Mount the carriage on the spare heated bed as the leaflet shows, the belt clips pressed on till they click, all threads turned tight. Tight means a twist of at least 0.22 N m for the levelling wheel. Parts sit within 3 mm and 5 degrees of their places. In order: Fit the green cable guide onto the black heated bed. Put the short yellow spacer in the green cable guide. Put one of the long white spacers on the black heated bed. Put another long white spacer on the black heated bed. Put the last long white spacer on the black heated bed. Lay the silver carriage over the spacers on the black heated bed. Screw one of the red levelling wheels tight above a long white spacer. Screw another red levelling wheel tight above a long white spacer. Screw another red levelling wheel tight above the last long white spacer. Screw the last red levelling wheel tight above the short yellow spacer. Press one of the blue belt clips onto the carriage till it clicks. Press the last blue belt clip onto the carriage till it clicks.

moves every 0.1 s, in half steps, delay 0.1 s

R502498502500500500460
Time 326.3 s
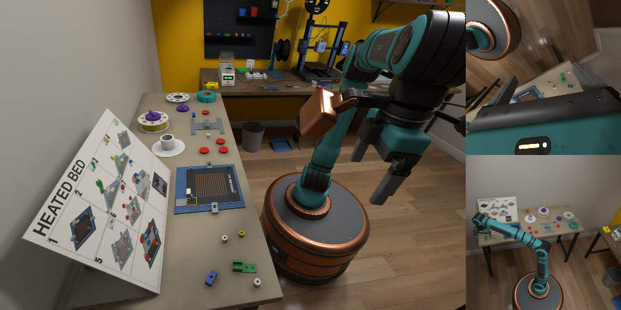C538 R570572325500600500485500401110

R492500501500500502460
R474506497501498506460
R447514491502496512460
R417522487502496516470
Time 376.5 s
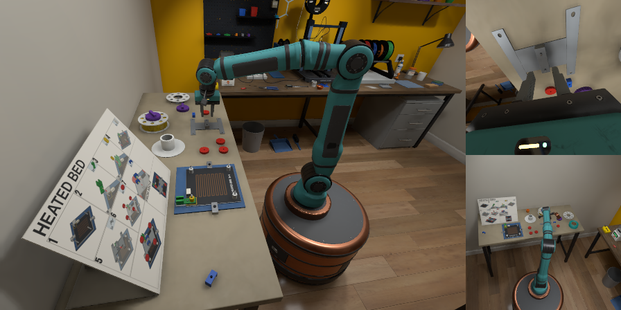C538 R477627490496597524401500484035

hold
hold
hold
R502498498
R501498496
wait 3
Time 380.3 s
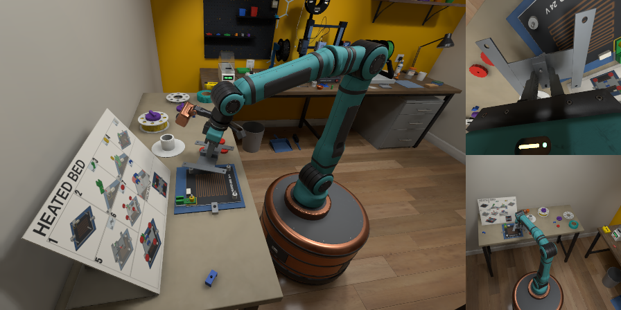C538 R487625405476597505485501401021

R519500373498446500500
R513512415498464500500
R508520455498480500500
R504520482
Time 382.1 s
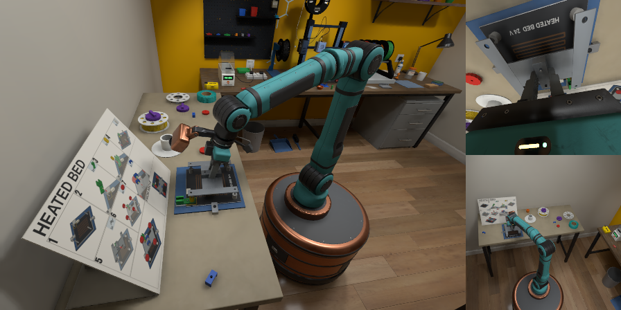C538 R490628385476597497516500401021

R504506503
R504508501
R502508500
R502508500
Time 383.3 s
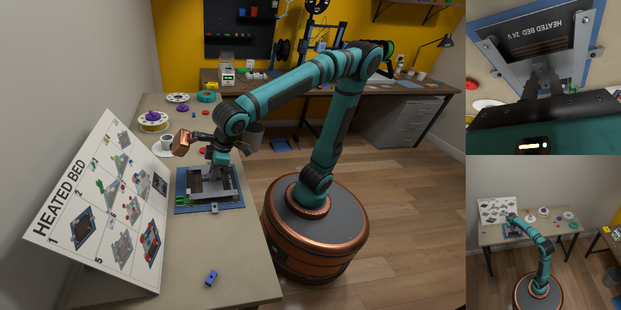C538 R490632385477597496517500401021

R502496502500500500500
hold
hold
hold
R502496500500500500510
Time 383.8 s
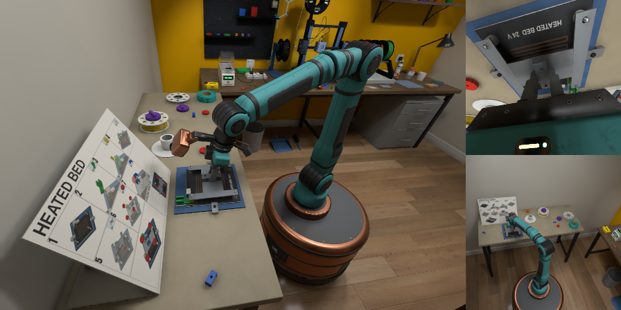C538 R490632385477597496517500401021

R502496500500500500508
hold
hold
R504492503
R504474503500500502500
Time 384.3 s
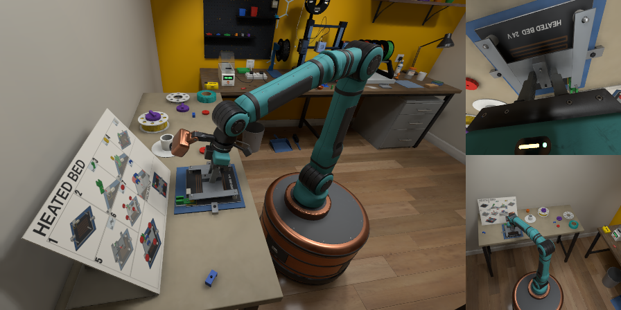C538 R490632385477597496517500401029

R504454513500494502526
R509438538500482500500
R515440569501468496500
R520458604501452494500
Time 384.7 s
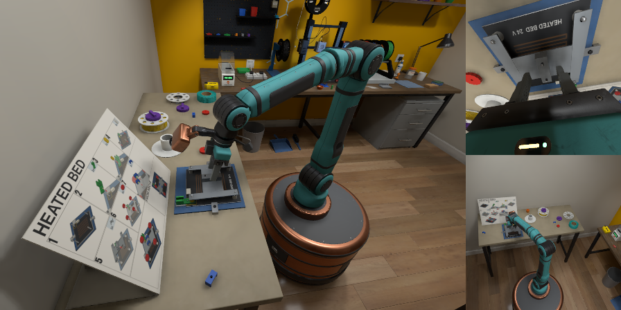C538 R490627386477597495520500402055

R526476626503440492500
R528492641503432492500
R529496643505430491500
R529498643510430487500
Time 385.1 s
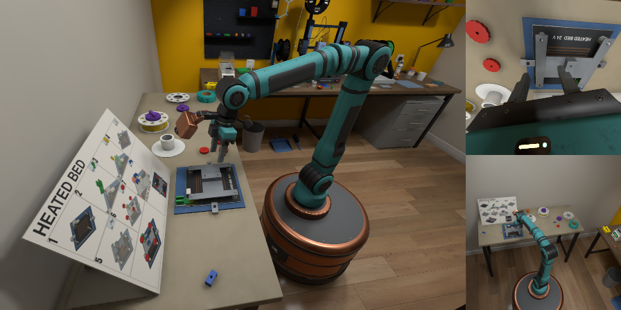C538 R493622402482598491544500410055

R530502637514434486500
R528514625519442482500
R522524604520452485500
R517538571518468488500
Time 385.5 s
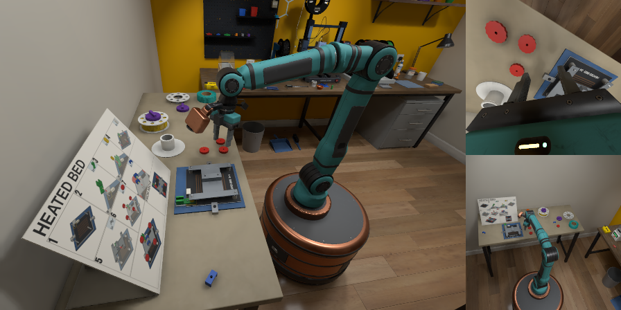C538 R497622425492599491575500434055

R509544541513482492500
R506540519507492495500
R503528508
hold
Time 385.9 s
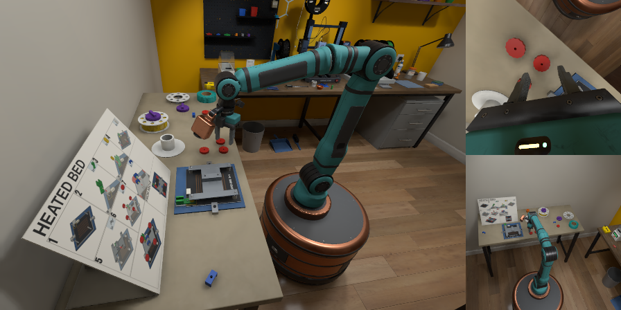C538 R499629437500600499586499449055

hold
hold
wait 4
R502498498
hold
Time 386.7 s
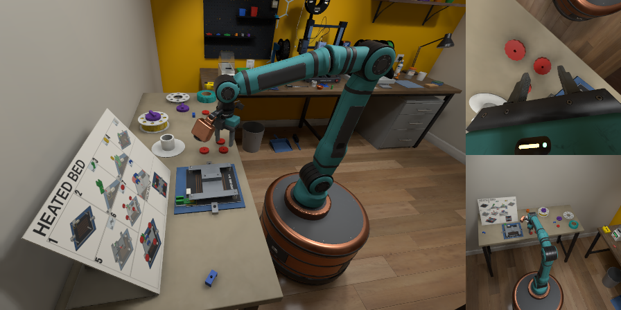C538 R499631437501600500586499449055

hold
hold
R500520502
R500540502500500502500
R500554502
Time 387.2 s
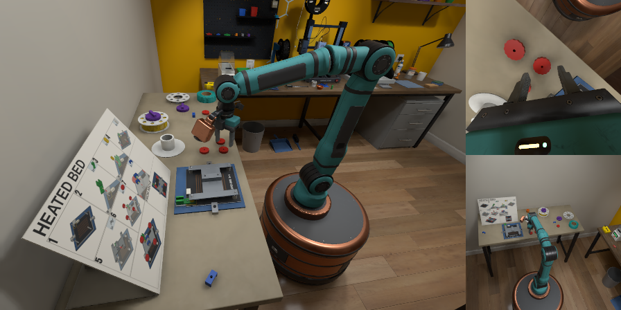C538 R499631437501600500586499449055

R500550502
R502534500
R502518500500500500478
hold
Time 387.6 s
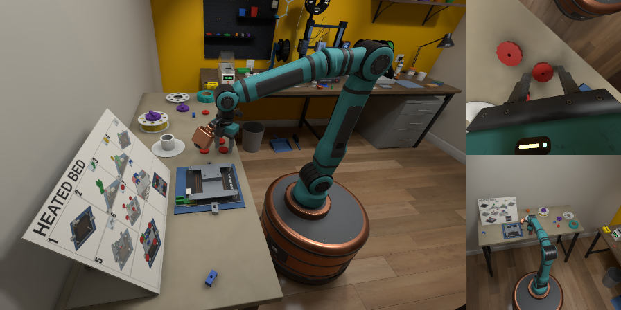C538 R499640437500600500586500449055

hold
hold
R502496500
R504478501500498500500
R506458497500494500490
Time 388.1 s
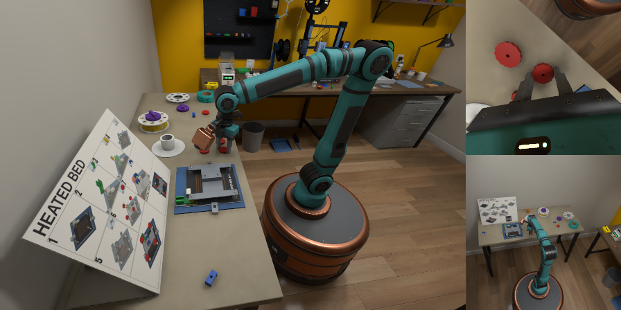C538 R499641437500600500586500449041

R520448487500476500500
R536452474500458500500
R549466464500442500500
R552476459500432500500
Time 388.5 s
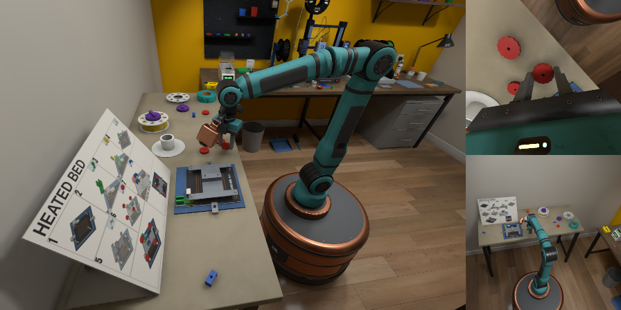C538 R502633435500600500593500462040

R546482456500428500500
R539484453500426500500
R529484451498428500500
R521484448498428500500
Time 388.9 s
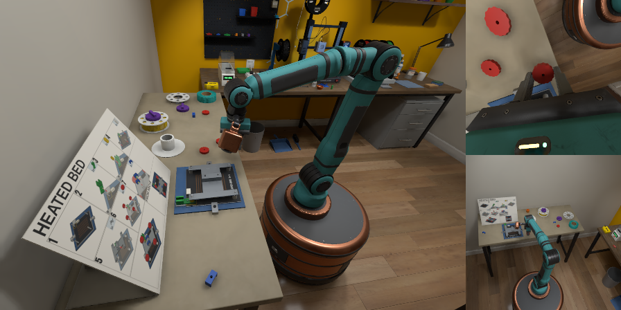C538 R510631427500600500600500503040

R511484449498428500500
R505486448500426500500
R497486447500426500500
R489486444500426500500
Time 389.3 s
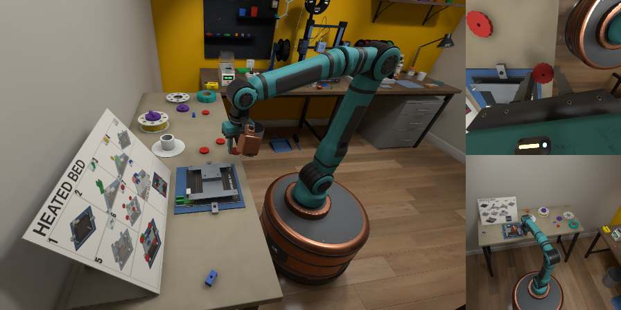C538 R511628419500600500590500543040

R479484443500428498500
R471486446500432498500
R470492452500440500500
R473498460500450500500
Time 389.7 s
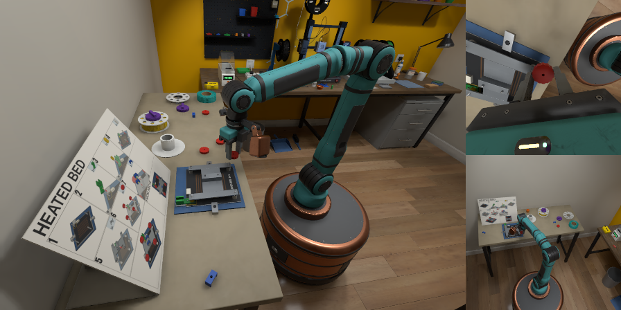C538 R508626410500600500566499575040

R483510474500466500500
R490518485498480500500
R497518496
R500512500
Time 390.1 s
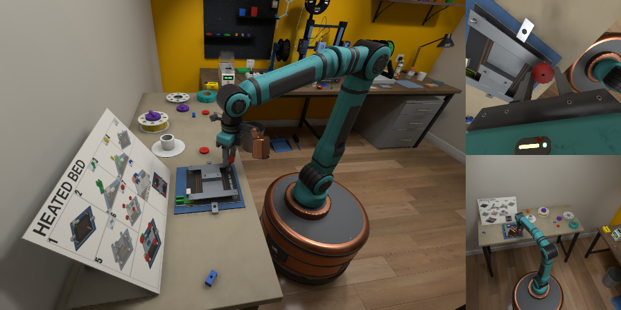C538 R505628405501600500550499586040

hold
hold
hold
R501498504500508500500
R501498510502518500500
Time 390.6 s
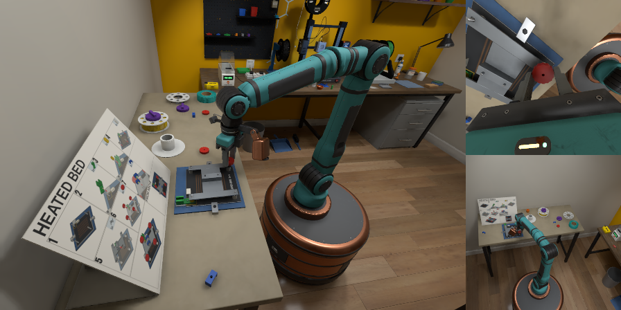C538 R505630405501600500549500587040

R500498518502534500500
R499498524500546502500
R498496528500558502500
R498496532500564502500
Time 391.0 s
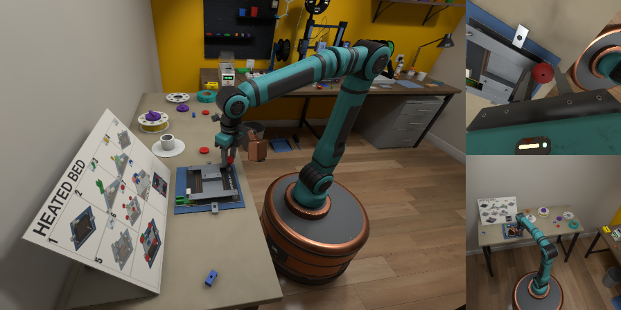C538 R504630407500600500562500578040

R498498532500562500500
R496500530500554500500
R499504522500542500500
R500508514500530500500
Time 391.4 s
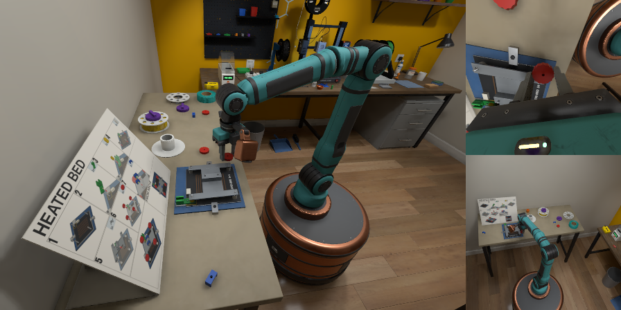C538 R504630412500600500585500552040

R501516506
R502518502
R502516498
R502508498
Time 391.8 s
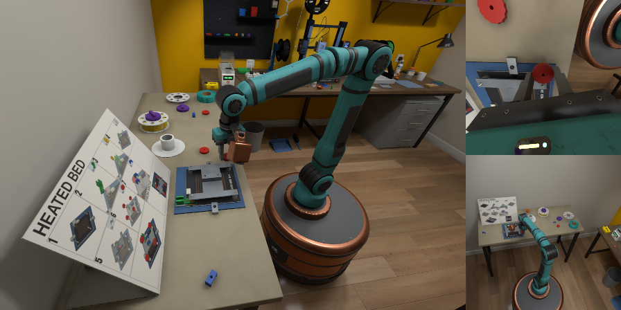C538 R503632413500600500591500541040

R502502498
R502498498
R502498498500502500500
R503498496
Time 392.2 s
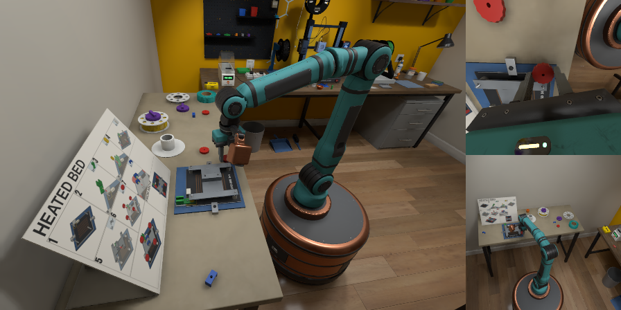C538 R503634413500600500591500541040

hold
hold
R502498498
hold
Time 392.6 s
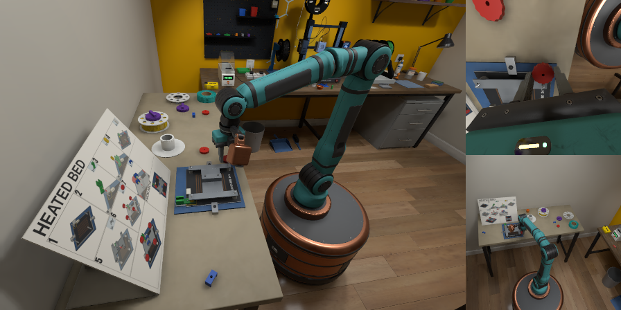C538 R503634412500600500592500540040

hold
hold
R502482500500490500500
R502468498500478500500
R505464493500462500500
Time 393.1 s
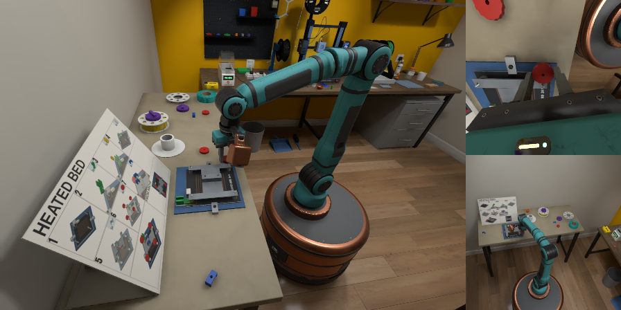C538 R503633412500600500591500541040

R506470485500450502500
R507484475500440500500
R508494471500434500500
R508498471500440500500
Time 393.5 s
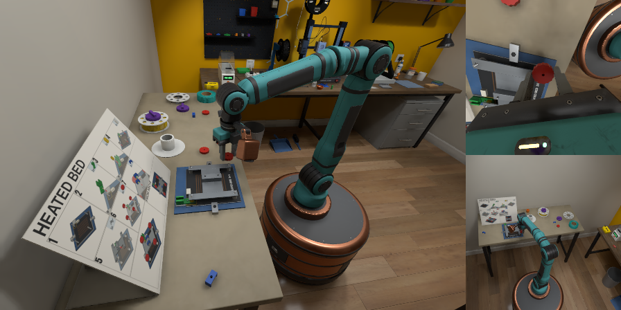C538 R504629411500600500581500559040

R507500477500448500500
R506498483500462500500
R504500488500474500500
R503498494500486500500
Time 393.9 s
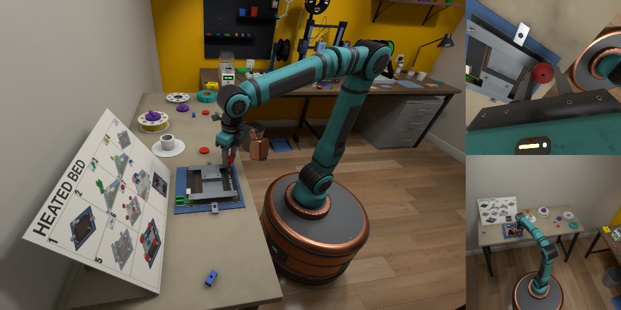C538 R505629406500600500555500584040

hold
hold
R502498500
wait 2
R502498500498498500500
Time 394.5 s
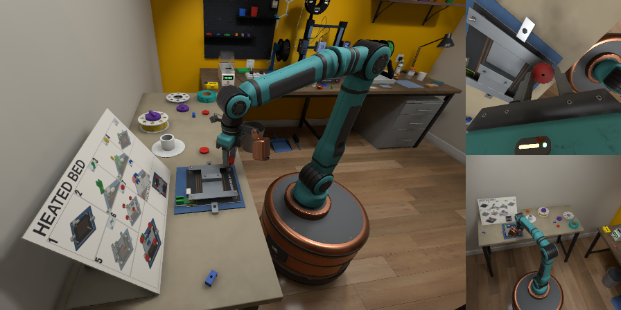C538 R505629405500600500550500587040

R502502500
R502504502
R502508502
R502510502
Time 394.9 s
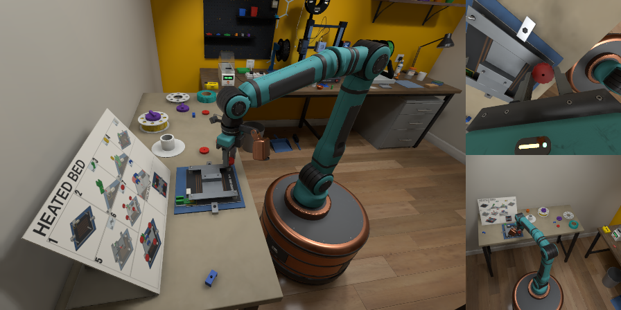C538 R505630405500600500549500587040

R502510500
R502510500
R502510500
R502508502
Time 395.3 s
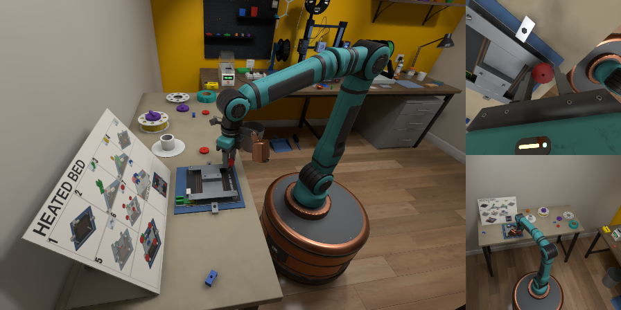C538 R505632405500600500549500587040

hold
R502498500
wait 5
R502498500500532500506
R502498500500564500500
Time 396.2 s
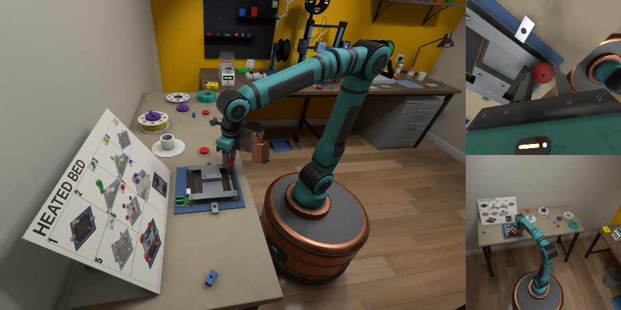C538 R505632405500600500549500587040

R502498500500594500500
R502498500500606500500
R502498500500612500500
R502498502500614500500
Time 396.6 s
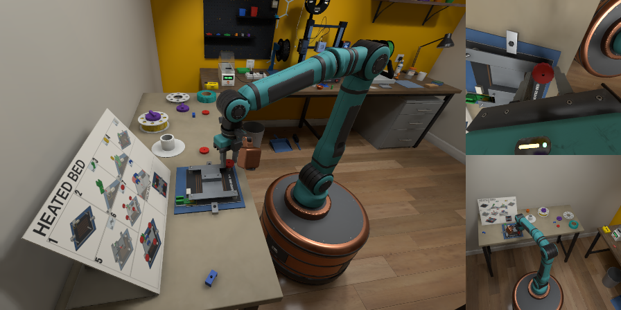C538 R505632405500600500581500559041

R504498503500610500500
R502498500500600500511
R492498487500570500500
R479498473
